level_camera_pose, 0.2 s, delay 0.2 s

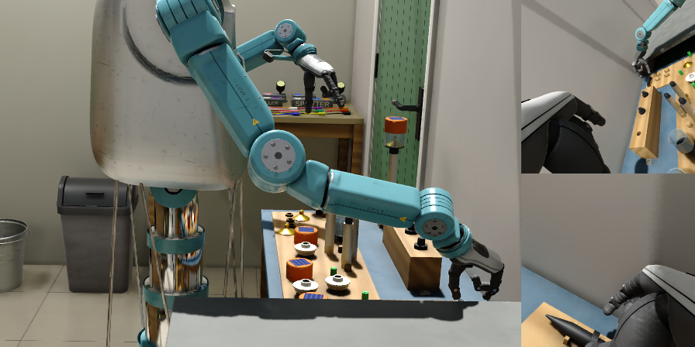R 406 578 1353, -1 94 34, 100 0 2, 25, tips 15 20 124, 15 75 125, 6 44 74. L 168 341 1949, 17 97 -20, -62 26 74, 72, tips 15 12 123, 15 -105 124, 6 -44 74. Base. Camera 1404, 1 26 97, 100 -3 0
R602645588499594534600500502025t500500500i500500500m500500500 L542585737517597480438526574072t500500500i500500500m500500500 B500500500

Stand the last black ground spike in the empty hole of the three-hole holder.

R602648588499594534600500503021t500504500i500497500 Li500500501
